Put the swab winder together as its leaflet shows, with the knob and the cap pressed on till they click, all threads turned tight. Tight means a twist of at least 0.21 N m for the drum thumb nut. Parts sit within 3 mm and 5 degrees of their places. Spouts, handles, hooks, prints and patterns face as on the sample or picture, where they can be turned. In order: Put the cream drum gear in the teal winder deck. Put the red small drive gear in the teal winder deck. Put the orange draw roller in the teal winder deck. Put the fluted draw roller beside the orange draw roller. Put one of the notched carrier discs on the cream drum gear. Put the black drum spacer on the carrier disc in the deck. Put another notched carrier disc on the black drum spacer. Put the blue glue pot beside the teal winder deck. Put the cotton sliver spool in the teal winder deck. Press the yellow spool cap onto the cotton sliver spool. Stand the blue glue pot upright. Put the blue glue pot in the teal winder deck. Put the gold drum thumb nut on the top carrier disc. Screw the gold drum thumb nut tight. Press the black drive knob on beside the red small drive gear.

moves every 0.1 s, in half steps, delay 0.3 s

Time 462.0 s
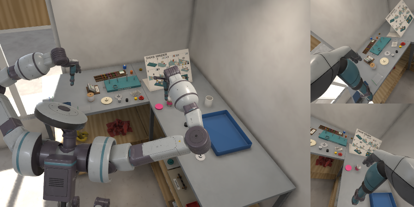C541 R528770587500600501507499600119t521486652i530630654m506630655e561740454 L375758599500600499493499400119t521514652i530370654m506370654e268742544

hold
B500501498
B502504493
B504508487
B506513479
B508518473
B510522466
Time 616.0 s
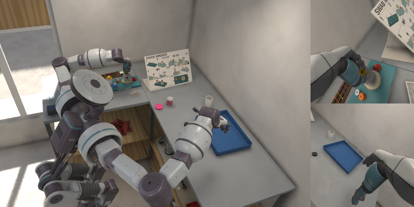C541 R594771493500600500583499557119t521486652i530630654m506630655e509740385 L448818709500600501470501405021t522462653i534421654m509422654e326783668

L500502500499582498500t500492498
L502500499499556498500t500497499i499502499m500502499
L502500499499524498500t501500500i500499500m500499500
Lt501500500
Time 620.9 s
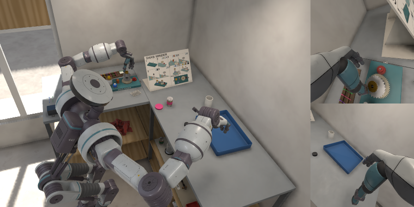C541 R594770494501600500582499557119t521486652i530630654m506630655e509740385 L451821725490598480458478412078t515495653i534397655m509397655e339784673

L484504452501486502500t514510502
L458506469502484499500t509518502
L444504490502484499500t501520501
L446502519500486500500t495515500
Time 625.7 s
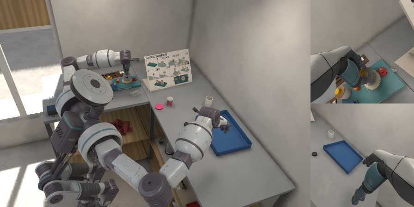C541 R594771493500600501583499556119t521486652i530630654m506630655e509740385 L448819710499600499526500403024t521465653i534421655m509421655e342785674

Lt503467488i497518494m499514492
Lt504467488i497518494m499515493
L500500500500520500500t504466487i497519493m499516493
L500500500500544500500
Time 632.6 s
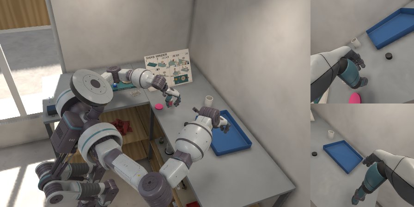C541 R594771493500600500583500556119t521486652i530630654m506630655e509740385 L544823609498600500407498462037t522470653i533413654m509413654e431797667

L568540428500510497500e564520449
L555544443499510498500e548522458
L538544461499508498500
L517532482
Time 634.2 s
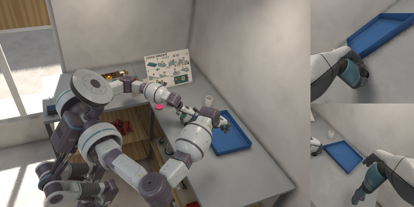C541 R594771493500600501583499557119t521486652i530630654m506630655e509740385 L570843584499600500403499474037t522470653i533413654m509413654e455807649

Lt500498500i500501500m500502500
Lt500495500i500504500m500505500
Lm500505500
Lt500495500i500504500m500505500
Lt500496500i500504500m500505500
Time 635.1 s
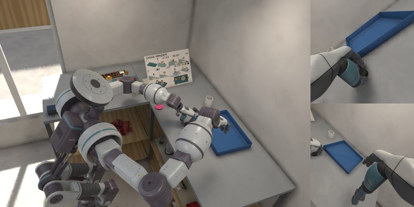C541 R594771493500600501583499557119t521486652i530630654m506630655e509740385 L570845584500600500403500474027t522466654i534418655m509419655e454808649

Lt501492498m500503499
L500496500t501493498i499504499m500504499
L500480500m500505499
L500458500t500492499e505472504
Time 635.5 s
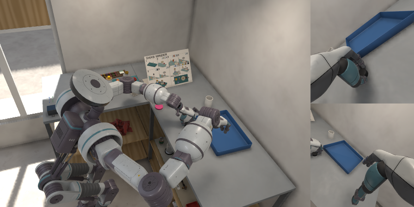C541 R594771493500600500583499557119t521486652i530630654m506630655e509740385 L570845584499600500403500474026t522465653i534418654m509419654e454808649

L500432500e508458504
L500412503500498500500t500491498e510450503
L490400513500492500500i500504499e505446506
L478398527500486500500e495446514
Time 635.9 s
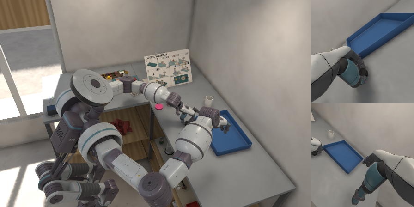C541 R594771493500600500583499557119t521486652i530630654m506630655e509740385 L570841584499600500403500474026t522465653i533418654m509420654e455805649

L464406545500482500500t501491498i500505499e480454523
L454416558500482500500t501490498m500506498e467454533
L447428569500482500500
L442438575501480502500i499505499
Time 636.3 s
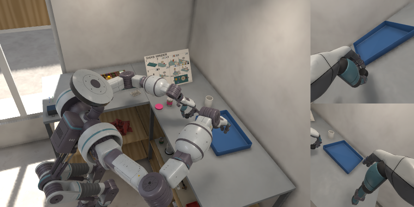C541 R594771493500600501583499557119t521486652i530630654m506630655e509740385 L568822587500600500405500469025t522464653i534418654m509419655e456795651

L438444577501480502500t501489497
L437450579501482502500e442474539
L435456583498482501500e435476540
L433460584498482501500e435480537
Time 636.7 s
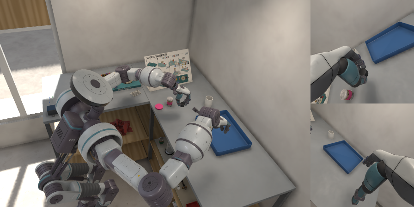C541 R594771493500600501582499557119t521486652i530630654m506630655e509741385 L557806601500600500410501457025t522464653i534419654m509420654e447787658

L433464584501480502500e434486535
L432468585501480502500e430484533
L433468587501482502500e426482532
L433472587501482502500
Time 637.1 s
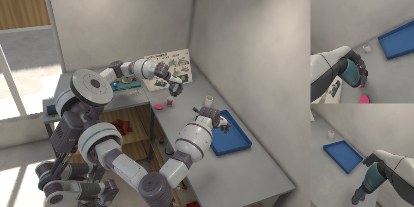C541 R594770493500600501582499557119t521486652i530630654m506630655e509740385 L544796617501600500416500445025t522464653i534419655m509420654e434783666

L433476587501482502500
L431480588500480500500
L430482586500480500500e421492522
L428482587501482502500e422490520
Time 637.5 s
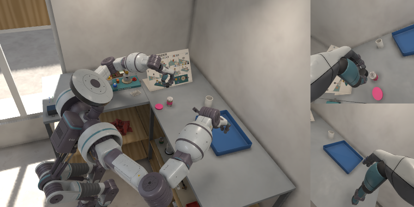C541 R594770493500600501582499557119t521486652i530630654m506630655e509740385 L530790635500600501424501435025t522464653i534419655m509420654e419780673

L428484587501482502500e424490516
L431488588500482500500e424496513
L431490588500482500500e424498510
L430494589501482502500e425498507
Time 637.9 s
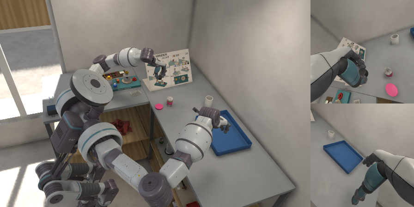C541 R594771493500600501582499557119t521486652i530630654m506630655e509740385 L515786653500600501434501425025t522464653i534419655m509420654e402779677

L430496589501480502500
L430500589500480500500
L430506586500482500500
L430510586501482502500e426504499
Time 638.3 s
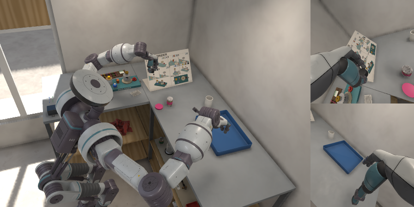C541 R594770493500600501582499557119t521486652i530630654m506630655e509740385 L501784671500600501444501417025t522464653i534419655m509420654e386779680

L431514588501482502500e429500496
L431518588500480500500e432504494
L432530585500480500500e428508492
L434542581502482499500
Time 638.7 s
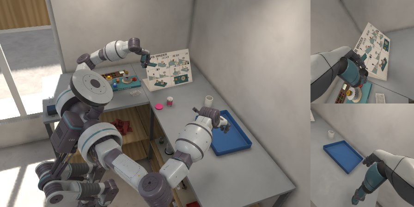C541 R594771493500600501582499557119t521486652i530630654m506630655e509740385 L486785689500600500456500410025t522464653i534419655m509420654e371780680

L440560573503482500500
L452572562503482500500t502490498m499506498
L468592540500484500500
L485604519500488500500
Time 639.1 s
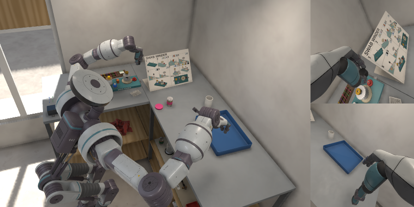C541 R594771493500600501582499557119t521486652i530630654m506630655e509741385 L472791706500600500469500405025t522464653i534419655m509420654e357781678

L495608506e474518492
L500604500e480516493
L500586500e484512495
L499566498
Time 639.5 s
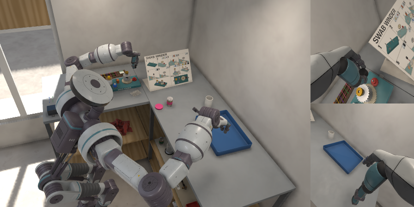C541 R594770493500600501582499557119t521486652i530630654m506630655e509740385 L464808716500600500479501402025t523464653i534419655m509420654e348786676

L500534500
L502512499
hold
hold
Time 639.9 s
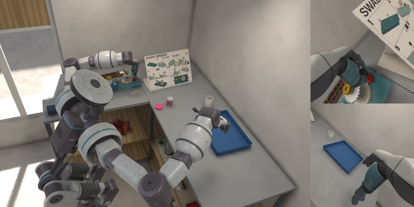C541 R594771493500600500583499557119t521486652i530630654m506630655e509740385 L464827716500600501480501402025t523464653i534419655m509420654e344788675

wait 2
L499500498
L495504496
L495508496503498500500
L496510498
L499510498
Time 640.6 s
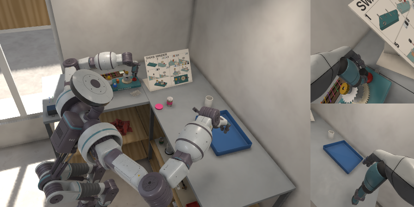C541 R594771493500600500583499557119t521486652i530630654m506630655e509740385 L464828715500600501480501402025t523464653i534419655m509420654e344789675

L500510500t500489497i499506498m500505498
L500512500
L500512500
L500510500
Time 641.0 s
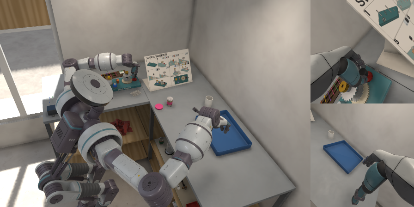C541 R594771493500600501583499557119t521486652i530630654m506630655e509740385 L463830715500600502481502402025t523464653i534419655m509420654e343789674

hold
hold
Lt501486496i499507498m500506497
L500502500t502474491i498513496m500512495
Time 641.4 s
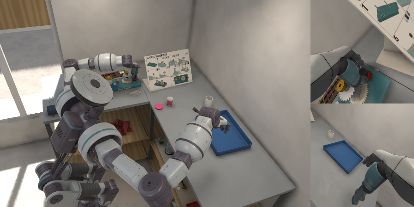C541 R594771493500600501583499556119t521486652i530630654m506630655e509740385 L463832715500600502481502402025t522465653i534419654m509420654e343790674

L500504500t504463486i497518494m499517493
L500506500
L500512500t504464486i497519494m499518493
L498516501i498519494
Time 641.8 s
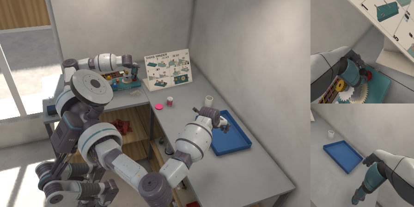C541 R594771493500600501583499557119t521486652i530630654m506630655e509740385 L463832715500600502481502402024t522464653i534419654m509420654e343790674

L500520503
L500526503
L501530502
L501534502
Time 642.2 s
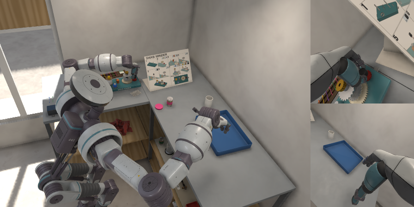C541 R594770493500600501583499557119t521486652i530630654m506630655e509740385 L463833715500600502481502402023t522463653i533419654m509421654e343790674

L500538503
L501542504
L501546504
L501552504
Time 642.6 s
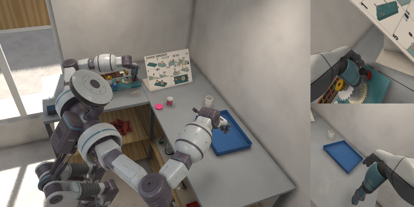C541 R594770493501600501582499557119t521486652i530630654m506630655e509740385 L463833715501600503481503402022t522463652i534419654m509420654e343790674

L501554504
L502508506498500501500
hold
hold
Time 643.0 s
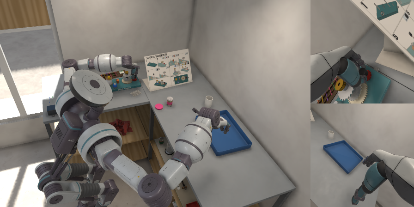C541 R594770492501600501582499557119t521486652i530630654m506630655e509740385 L463833715501600503481503402022t522463652i534419654m509421654e343790674

hold
hold
hold
L500504500500502503500
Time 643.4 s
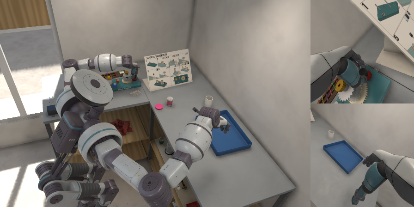C541 R594771493500600501582499557119t521486652i530630654m506630655e509740385 L463833715501600502481502402022t521464653i534421654m509422654e343790674

L500498500
R501502502 L500498500498500501500
hold
hold
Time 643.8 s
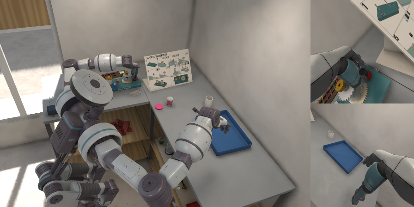C541 R594770493500600501583499556119t521486652i530630654m506630655e509740385 L463833715500600502481502402022t522464653i534420654m509421654e343790674

Lt503471490i498513496m499513494
Lt501490498i499505499m500505499
Lt500501500i500499500m500499500
hold
Li500499500
Lt500500499m500500499
Lt500502500i500498500m500497500
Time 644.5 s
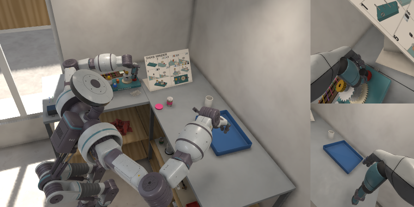C541 R594771493500600500583499557119t521486652i530630654m506630655e509740385 L463833715500600502481501402026t522466653i534419655m509420655e343790674

Lt500505500i499495500m500495500
Li499494500m500494500
Lt500502500i499497500m500497500
L500498500i500501500
L500480500m500501500
L499460498t500503500i500498500m500498500
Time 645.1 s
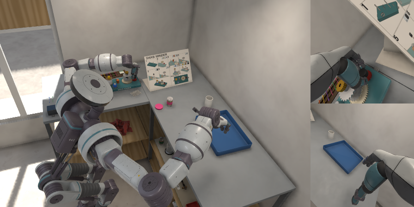C541 R594771493500600501583499557119t521486652i530630654m506630655e509740385 L463832715500600502481501402035t522470653i534414655m509415654e343790674

L493438488t500506500i500494500m500494500
L486428475t500509500i500491500m500491500
L478424459t500510500i500490500m500490500
L470424447
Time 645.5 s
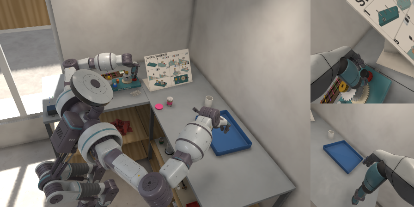C541 R594771493500600500583499557119t521486652i530630654m506630655e509740385 L463829715500600502481501402036t522470653i534414655m509414654e343790674

L465430438497500500500e475476494
L463434435i500499500e477474493
L463442435
L465448438497500502500
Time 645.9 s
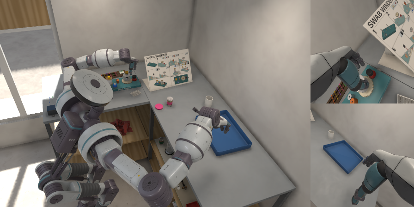C541 R594771493500600500583499556119t521486652i530630654m506630655e509740385 L459813707500600502481502402058t521481653i534403655m509403654e341786674

L470462447
L478472461
L489486479
hold
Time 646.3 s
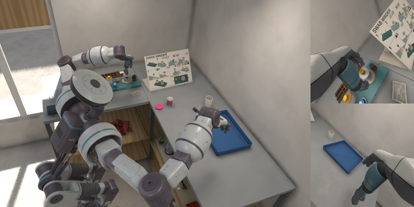C541 R594771493500600501583499557119t521486652i530630654m506630655e509740385 L452801694500600501481501402060t521482653i534402655m509402654e336782672

L500500500
hold
hold
hold
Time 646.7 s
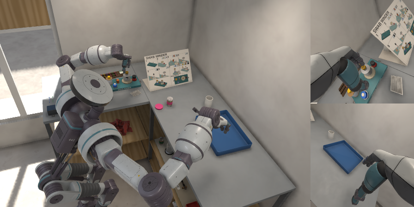C541 R594771493500600501583499556119t521486652i530630654m506630655e509740385 L449797688500600500481500402060t521482653i534402655m509402654e335781672

hold
hold
hold
hold
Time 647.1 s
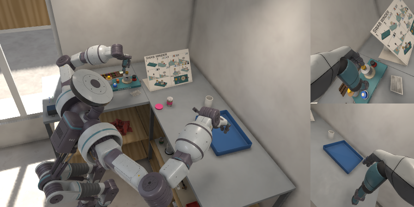C541 R594771493500600501583499557119t521486652i530630654m506630655e509740385 L449797689500600500481500402060t521482653i534402655m509402654e335781672

hold
hold
hold
hold
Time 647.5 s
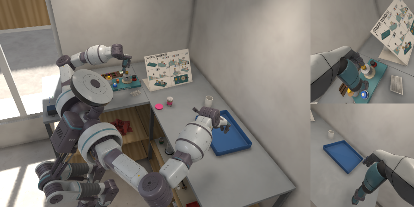C541 R594771493500600500583499557119t521486652i530630654m506630655e509740385 L449797689500600500481500402060t521482653i534402655m509402654e335781672

done
